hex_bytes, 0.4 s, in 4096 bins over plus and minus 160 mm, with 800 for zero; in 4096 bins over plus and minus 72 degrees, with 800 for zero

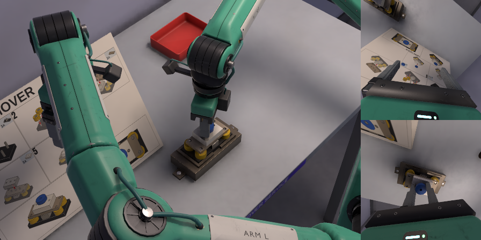R 46 978 827, 0 100 0, 29 1 96, 28. L -210 822 716, 0 100 0, -42 0 -91, 110. Camera 1073, -1 76 65, 100 1 0

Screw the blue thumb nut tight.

7FB7FC80280380CD42FF28007FC7FF800800800000
